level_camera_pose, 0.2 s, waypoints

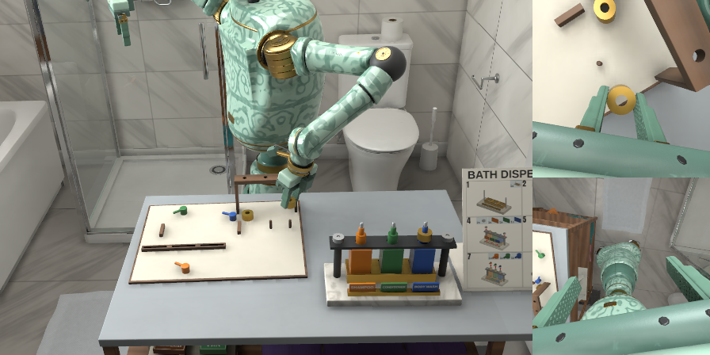R -464 593 1815, 0 100 0, -36 0 93, 110. L 34 933 1380, -21 96 18, 68 1 73, 33. Base. Camera 1032, -2 53 85, 100 3 0
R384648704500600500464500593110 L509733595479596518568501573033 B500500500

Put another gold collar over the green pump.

L514730589475596511542501591027
